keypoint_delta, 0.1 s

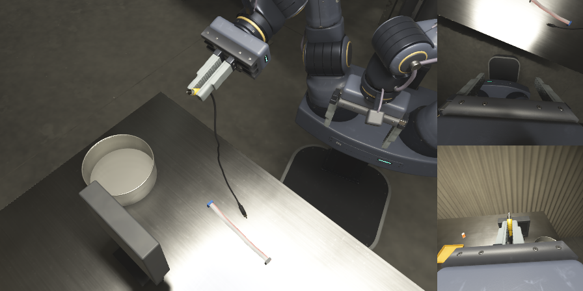R -33 461 420, -64 33 -69, -73 0 68, 9. L 281 616 449, 0 100 0, -89 0 45, 110. Base. Camera 886, 0 83 56, 100 0 0

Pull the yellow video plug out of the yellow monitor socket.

R492459511489473501502473489 L500500500 B500500500
